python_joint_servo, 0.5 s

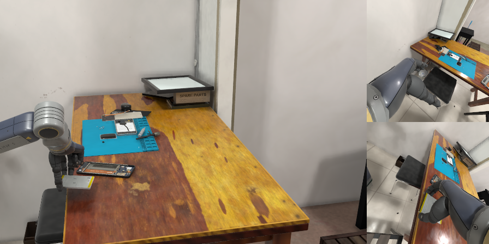R joints 87 38 -22 76 54 -111 -81, 296 -549 47, 0 0 -100, 84 54 0, 59, tips 15 9 125, 23 83 126, 6 84 125, -10 43 56, -22 42 51. L joints 22 36 -36 130 35 -100 68, 420 29 247, 5 -69 -72, -99 -12 5, 96, tips 15 12 123, 21 -106 124, 4 -106 125, -13 -107 122, -28 -104 102. Torso joints 512. Camera -388 -1362 583, 79 51 -35, 54 -84 1
right.servo_j([1.513, 0.667, -0.383, 1.331, 0.945, -1.938, -1.421])
right.gripper.move(0.059)
right.move_thumb(0.015, 0.009, 0.125)
right.move_index(0.023, 0.083, 0.126)
right.move_middle(0.006, 0.084, 0.125)
right.move_ring(-0.010, 0.043, 0.056)
right.move_little(-0.022, 0.042, 0.051)
left.servo_j([0.383, 0.630, -0.631, 2.265, 0.614, -1.744, 1.183])
left.gripper.move(0.096)
left.move_thumb(0.015, 0.012, 0.123)
left.move_index(0.021, -0.106, 0.124)
left.move_middle(0.004, -0.106, 0.125)
left.move_ring(-0.013, -0.107, 0.122)
left.move_little(-0.028, -0.104, 0.102)
torso.move(0.512)

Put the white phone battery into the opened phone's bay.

right.servo_j([1.473, 0.583, -0.322, 1.500, 0.842, -1.796, -1.075])
right.gripper.move(0.045)
right.move_thumb(0.016, 0.024, 0.123)
right.move_index(0.023, 0.076, 0.125)
right.move_middle(0.006, 0.077, 0.124)
